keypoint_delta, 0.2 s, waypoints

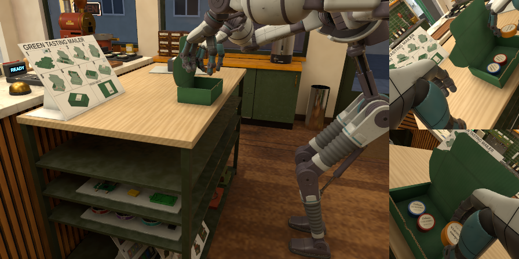R 79 254 1374, 0 100 1, -99 0 -16, 50, tips 22 22 153, 30 93 155, 6 93 154. L 23 192 1025, 1 100 0, 74 0 -68, 64, tips 21 -15 153, 30 -100 154, 5 -100 154. Base. Camera 1240, 0 39 92, 100 -1 0

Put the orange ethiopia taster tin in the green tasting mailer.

R487509484483501496512499500t501514498i500491499m500495499 L500501500497499503504499497t500500500 B500500500
